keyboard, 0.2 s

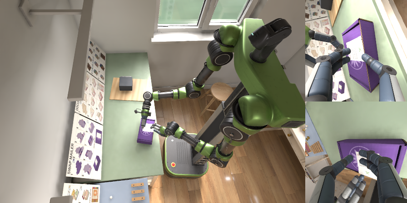R 7 1286 564, -10 85 -52, 11 53 84, 13, tips 0 -16 145, 12 15 147, -12 15 147. L 94 1300 548, -67 60 43, 51 80 -32, 26, tips 0 22 145, 12 -21 147, -12 -21 146. Base. Camera 1387, 5 85 52, 100 -6 0

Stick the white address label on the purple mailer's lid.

R> x1
